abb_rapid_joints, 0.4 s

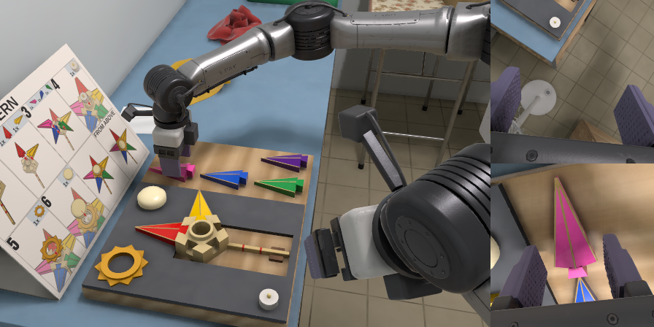R joints 82 24 -91 61 -95 83 48, 666 -186 68, 0 0 -100, -18 -98 0, 58. L joints 80 75 -49 123 -60 85 -22, 391 290 349, 14 -56 -82, -97 -25 0, 94. Torso joints 296. Base. Camera 500 608 713, 2 -77 -63, -100 -3 0
T_ROB_R: MoveAbsJ [81.8,23.9,-90.6,61.4,-95.0,83.0,47.9], vmax, fine, tool0;
T_ROB_R: g_MoveTo 57.8;
T_ROB_L: MoveAbsJ [79.9,74.6,-49.0,122.8,-60.3,85.2,-21.9], vmax, fine, tool0;
T_ROB_L: g_MoveTo 94.0;
Set_torso [296.3];
Set_base [0.0,0.0,0.0];

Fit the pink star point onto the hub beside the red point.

T_ROB_R: MoveAbsJ [80.0,23.3,-91.0,59.7,-95.7,81.3,47.4], vmax, fine, tool0;
Set_base [-0.1,0.0,0.0];
